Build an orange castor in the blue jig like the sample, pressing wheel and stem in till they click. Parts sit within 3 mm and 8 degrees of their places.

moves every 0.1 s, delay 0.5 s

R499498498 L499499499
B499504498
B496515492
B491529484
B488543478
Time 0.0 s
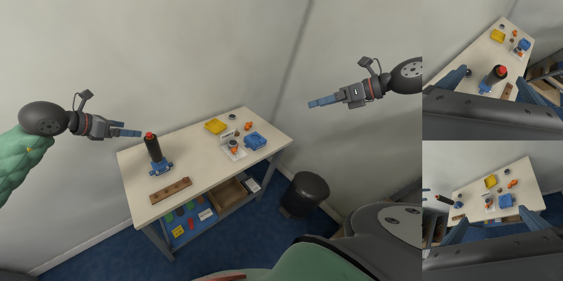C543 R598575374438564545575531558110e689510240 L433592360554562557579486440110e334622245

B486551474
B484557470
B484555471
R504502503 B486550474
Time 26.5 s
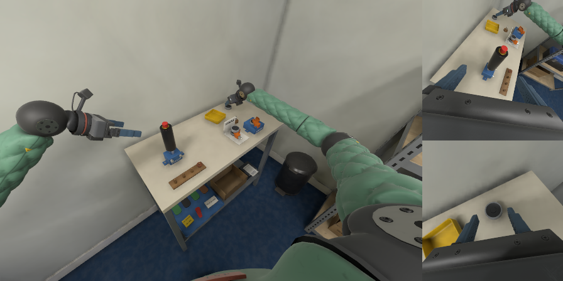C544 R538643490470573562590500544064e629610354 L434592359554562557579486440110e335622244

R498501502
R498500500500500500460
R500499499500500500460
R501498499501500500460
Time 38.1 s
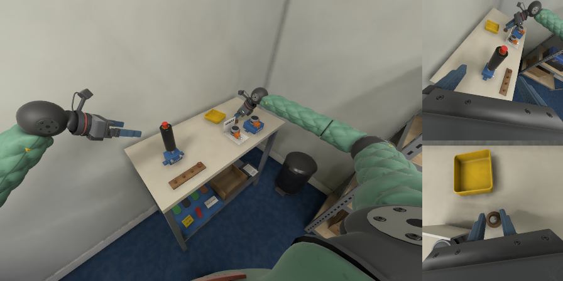C544 R542648455451583528550500587031e649604341 L434592359554562557579486440110e335622244

hold
hold
R500489498
R500481498
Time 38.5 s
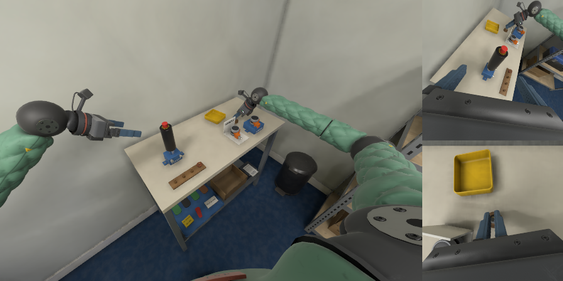C544 R542648455451583528550500587009e649604342 L434592359554562557579486440110e335622244

R500474499498504502500
R500473499495510505500
R501470497491517509500
R503470494487523512500
R508476491484528515500
R512486487483529516500
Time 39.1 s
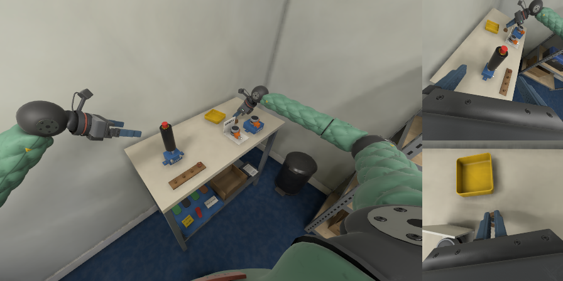C544 R542644455451583528550500587009e649603342 L434592359554562557579486440110e335622244

R516492484481530517500
R517495483481529516500
R518496483480528516500
R518497482480528517500
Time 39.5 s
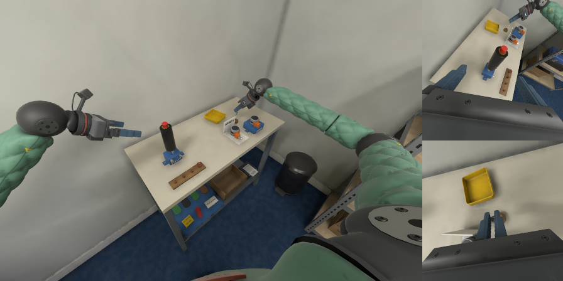C544 R543633454448581529567517572009e652600341 L434592359554562557579486440110e335622244

R518497482480527517500
R517496483479527518500
R518496483478527518500e517485483
R517496482478526518500
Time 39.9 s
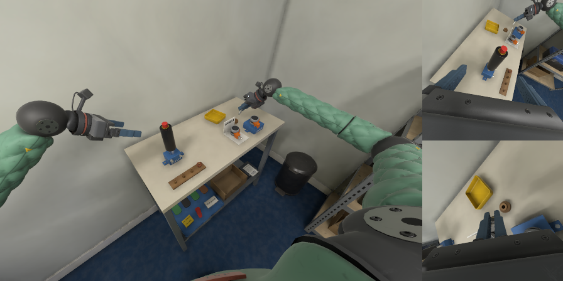C544 R549629449443576532582549530009e660598333 L433592359554562557579486440110e335622244

R518496482478525518500
R518496482477525518500
R518496483477524518500
R517497483476523518500
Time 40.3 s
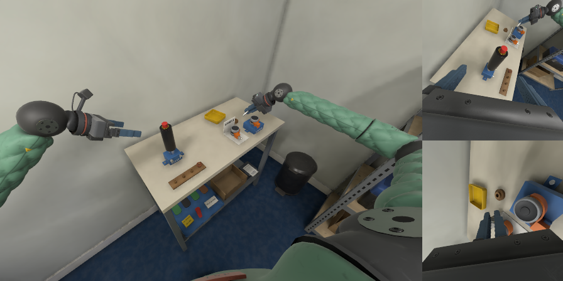C544 R557628442438571534568570480009e669592323 L433592359554562557579486440110e335622244

R518497482475523519500
R518496482475523519500
R518495483476522519500
R518496482475521519500
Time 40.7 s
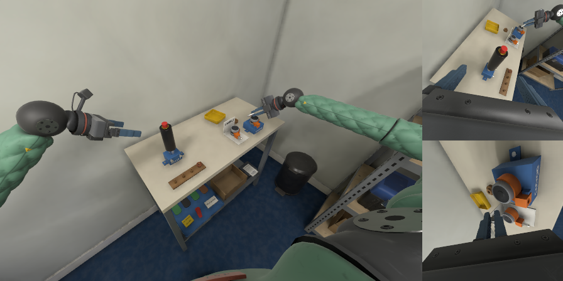C544 R565627435433565536533569436009e678582315 L433592360554562557579486440110e334622245

R518496482474520519500
R518496482473520520500
R518497482474519520500
R518498482473519520500
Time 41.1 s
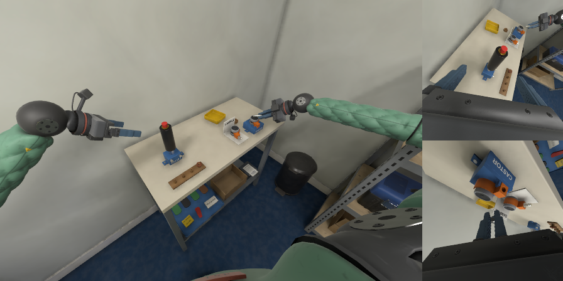C544 R572627428429559538490544411009e684568307 L433592360554562557579486440110e334622245

R516502484474518519500
R512508487477515517500
R508517491481512514500
R504524495486509511500
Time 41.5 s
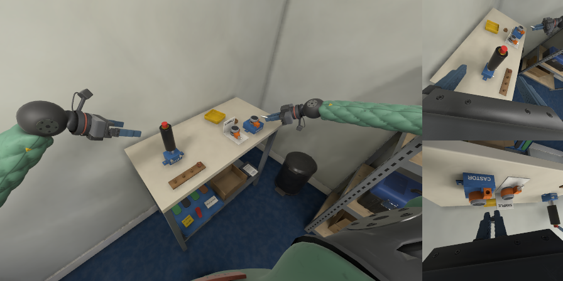C544 R580626422425553539455502411009e687552301 L433592360554562557579486440110e334622245

R500525498490506507500
R498520499493504504500
R497511499497502502500
R496504499499501501500
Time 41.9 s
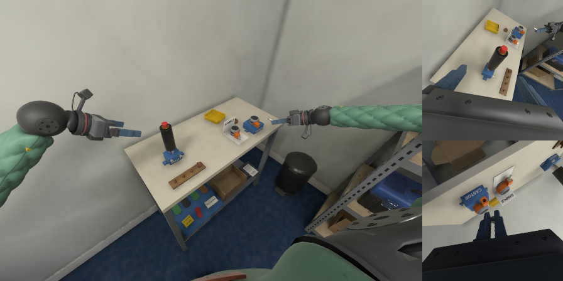C543 R587628416421547540440457433009e688542298 L433592360554562557579486440110e334622245

R497500499
hold
hold
hold
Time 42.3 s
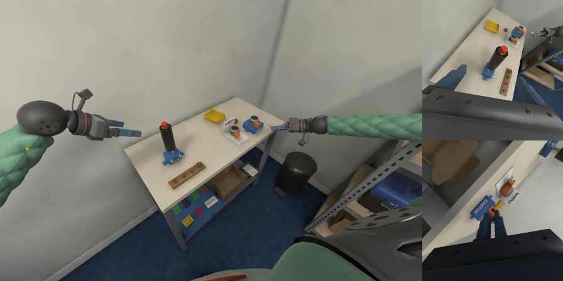C544 R587638415420544541440439448009e688549299 L433592360554562557579486440110e334622245

R496500500
R491503502
R486506505
R484507506
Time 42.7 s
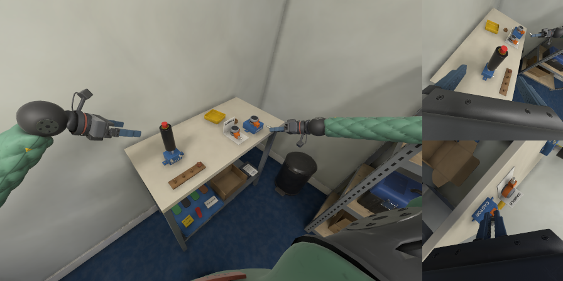C543 R586640416420544541440438449009e688551300 L433592360554562557579486440110e334622245

R485507505
R488504504
R493501503
R496499502
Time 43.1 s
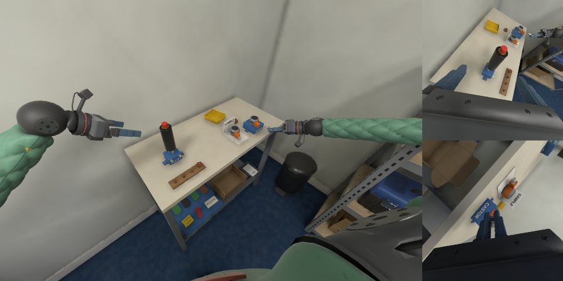C543 R584641417420544541440438449009e688553301 L433592360554562557579486440110e334622245

R497498502
R497498501
R497498502
R497498502
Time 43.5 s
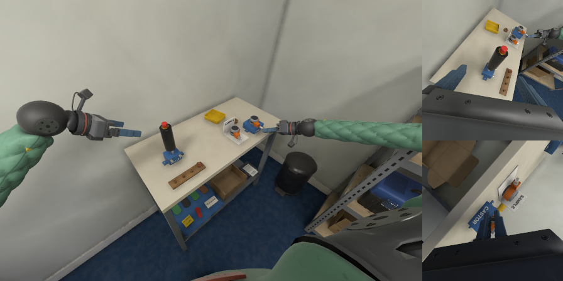C544 R578644419420544541440438449009e686562303 L433592360554562557579486440110e334622245

R497498502
R497498502
R497498501
hold
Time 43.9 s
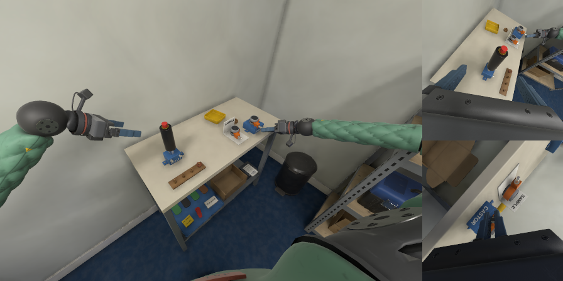C544 R577644421420544541440438449009e686565304 L433592360554562557579486440110e334622245

hold
R498498502
R496498504
R495498505
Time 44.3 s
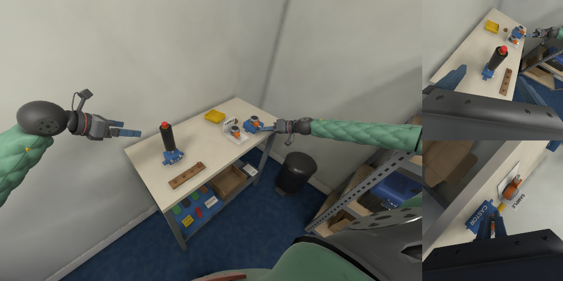C543 R576644422420544541440438449009e685567305 L433592360554562557579486440110e334622245

R494499505
R494499506
R493499507
R492499508
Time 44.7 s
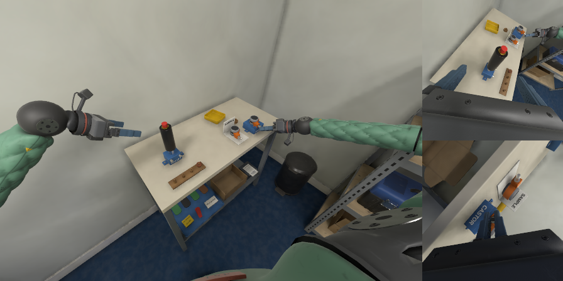C543 R575644423420544541440438449009e685568305 L433592360554562557579486440110e334622245

R493499508
R495499505
R499499501
R501499497
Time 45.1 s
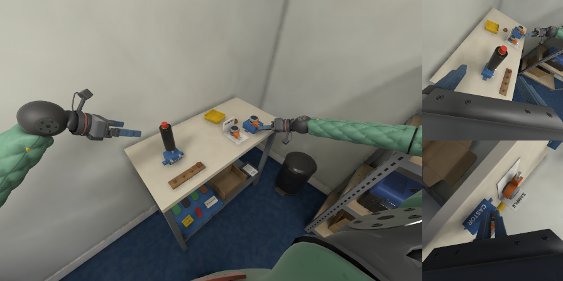C543 R573644425420544540440438449009e684570307 L433592360554562557579486440110e334622245

R503499495
R502499495
R501498496
hold
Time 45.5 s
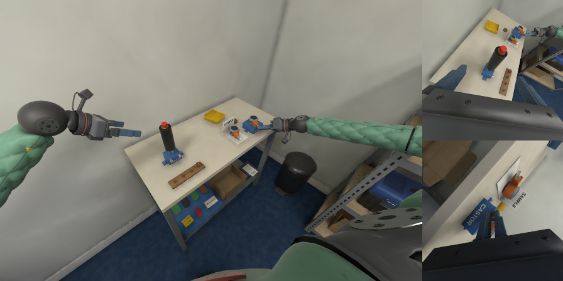C543 R573644426420544540440438449009e683571308 L433592361554562557579486440110e334622246

hold
R499498499
R499498500500500500518
R499498500
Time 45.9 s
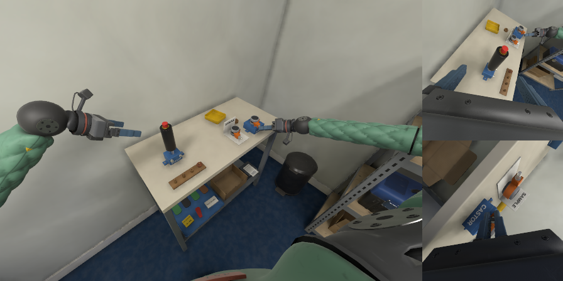C544 R574644424420544541440438449009e685569306 L433592360554562557579486440110e335622245

hold
hold
R501498498
R505498492
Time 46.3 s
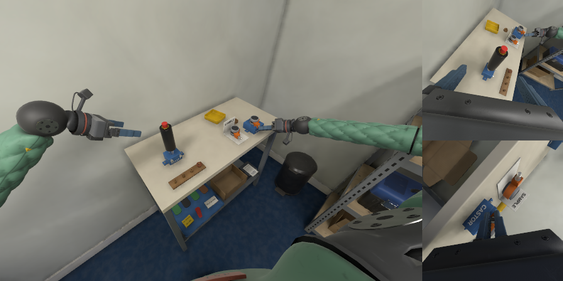C544 R574644424420544541440438449009e684569306 L433592360554562557579486440110e334622245

R510498486
R515496480
R519493477500500500539
R518482477
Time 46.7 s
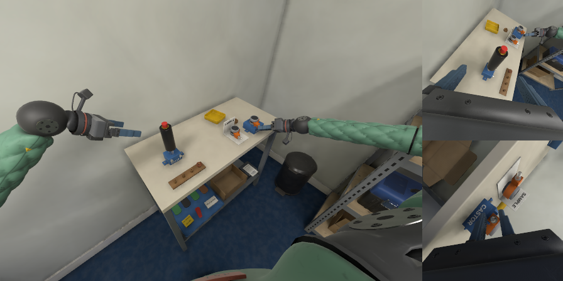C544 R574644424420544541440438449027e684570306 L433592360554562557579486440110e334622245

R516470479
R514461481
R512458484
R509465487e501473488
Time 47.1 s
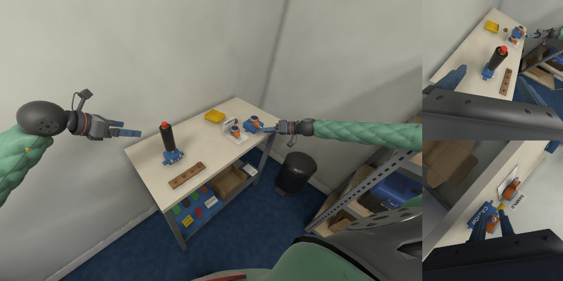C544 R579644418420544541440438449027e686563303 L433592360554562557579486440110e334622245

R506476491
R502488495
hold
R500498498
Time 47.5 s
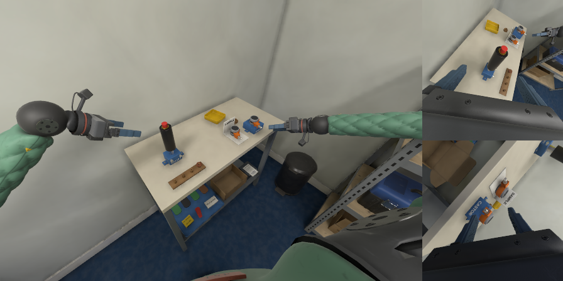C544 R585631411420544541440438449066e688543298 L433592360554562557579486440110e334622245

hold
hold
hold
hold
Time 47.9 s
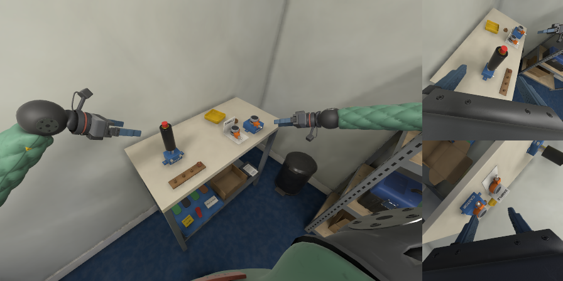C543 R588623408420544541440438449066e689533294 L433592360554562557579486440110e334622245

hold
hold
hold
hold
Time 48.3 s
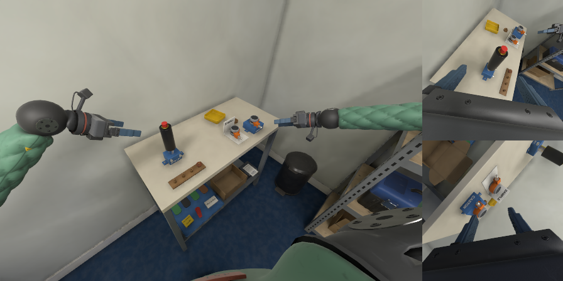C543 R588623408420544541440438449066e689532293 L433592360554562557579486440110e334622245

hold
hold
hold
hold
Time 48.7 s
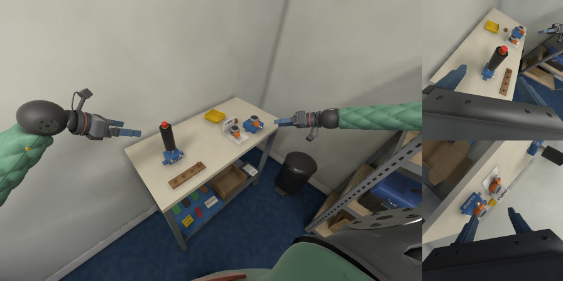C543 R588623408420544541440438449066e689532293 L433592360554562557579486440110e334622245

hold
hold
hold
hold
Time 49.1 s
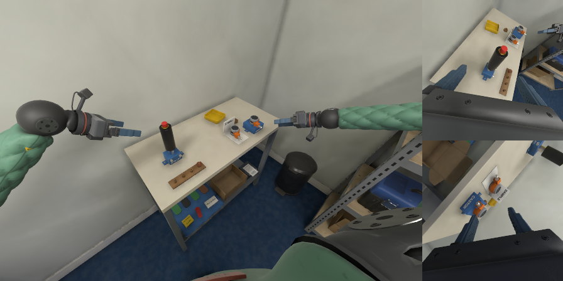C543 R588623408420544541440438449066e689532293 L433592360554562557579486440110e334622245

done
